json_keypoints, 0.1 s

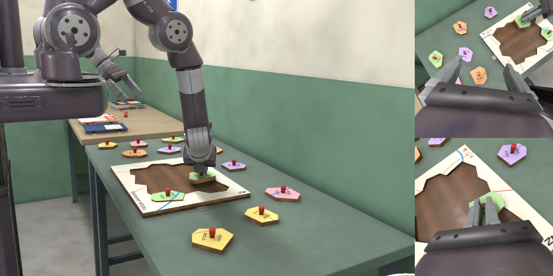R 443 -51 57, 38 65 -66, 86 -51 0, 13. L 319 319 252, 55 -40 -73, -69 -71 -13, 94. Base. Camera -36 -1005 431, 45 86 -25, 89 -46 2
{"right": {"points": [397.4, -128.7, 135.7, 429.0, -42.2, 57.0, 457.7, -59.3, 56.9]}, "left": {"points": [252.8, 366.7, 340.1, 280.0, 278.2, 244.8, 358.4, 359.6, 259.7]}, "base": [0.0, 0.0, 0.000]}

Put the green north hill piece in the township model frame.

{"right": {"points": [397.3, -128.8, 128.8, 434.5, -45.6, 50.0, 452.1, -56.1, 50.0]}, "left": {"points": [252.4, 366.5, 340.2, 279.8, 278.1, 244.9, 358.1, 359.6, 260.0]}, "base": [-0.2, -0.1, 0.000]}
